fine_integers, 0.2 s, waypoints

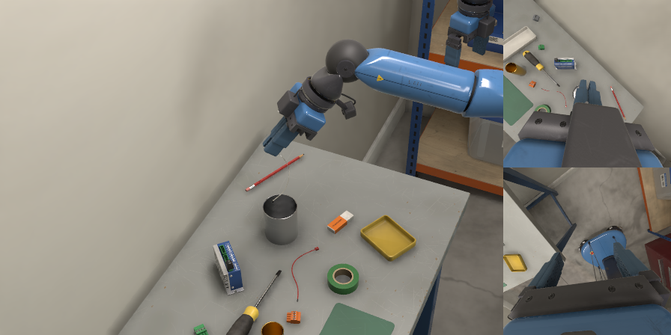R 488 -17 215, 1 0 -100, -32 -95 -1, 94. L 727 438 252, 51 36 -78, 58 -82 0, 5. Camera 218 1340 1191, 38 -61 -69, -88 -47 -7
48783,-1671,21522,-30969,5019,-95,9400,72671,43846,25163,-26541,-8408,-9360,514

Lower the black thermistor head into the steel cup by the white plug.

48781,-1666,21522,-30968,5019,-97,9400,72670,43781,23142,-26543,-8403,-9368,501
